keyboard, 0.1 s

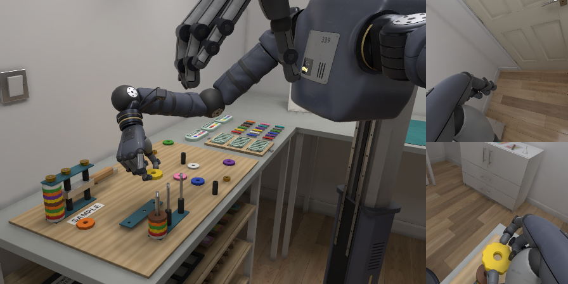R -129 398 813, 46 88 -6, -12 0 -99, 26, tips 17 19 107, 16 75 107, 6 45 63, -10 42 56, -22 42 51. L 33 62 379, 0 100 0, 96 0 29, 96, tips 15 12 123, 21 -106 124, 4 -106 125, -13 -107 122, -28 -104 102. Camera 1423, 1 35 94, 100 -4 0

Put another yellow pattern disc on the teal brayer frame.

R> d2 f4 s2 q1 x15
